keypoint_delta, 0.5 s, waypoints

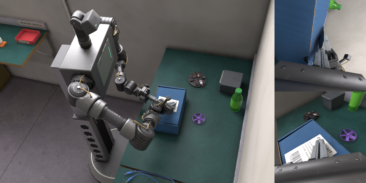R 31 1540 1110, 57 57 59, 72 0 -70, 3. L -66 1541 1138, 84 13 -53, 14 -99 -3, 0. Base. Camera 1664, -10 78 62, 99 13 0

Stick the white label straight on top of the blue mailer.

R500507500497500504503500498 L500500499503486500499514501 B500500500
